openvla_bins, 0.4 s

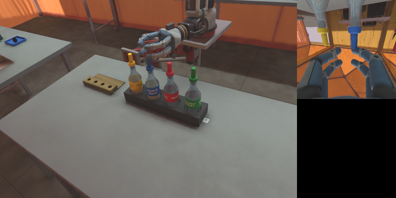R -11 -175 714, -79 47 -39, 60 47 -65, 25, tips 18 -20 146, 18 21 147, -18 20 146, -18 -19 146. Base. Camera 582, -13 -74 -66

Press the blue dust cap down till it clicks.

129 133 133 128 128 128 48 128 128 128 128 127 128 128 128 128 128 128 128 128 128 128
